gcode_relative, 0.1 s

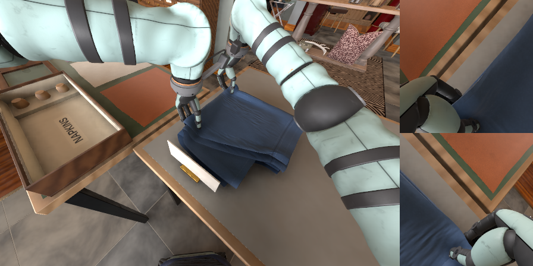R 705 -162 57, -39 -39 -83, 59 59 -55, 1, tips 19 34 103, 17 50 106, 4 46 104. L 549 -30 55, -40 -38 -83, -59 -59 55, 4, tips 12 -33 104, 18 -49 106, 4 -49 105. Base. Head -5 27. Camera 306 -8 334, 61 -8 -79, -8 -100 4

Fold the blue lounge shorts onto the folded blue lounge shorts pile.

T1 G91 G1 X0.3 Y0.6 Z0.8 A0.6 B-0.7 C0.1 S6.4
T1 M100 (thumb) -0.9 -5.9 1.7
T1 M100 (index) 0.1 4.0 1.1
T1 M100 (middle) 0.3 1.9 0.7
T2 G91 G1 X1.1 Y0.5 Z0.5 A0.6 B-0.6 C0.0 S6.5
T2 M100 (thumb) -0.8 6.2 2.1
T2 M100 (index) 0.1 -3.8 1.6
T2 M100 (middle) -0.1 -1.8 0.7
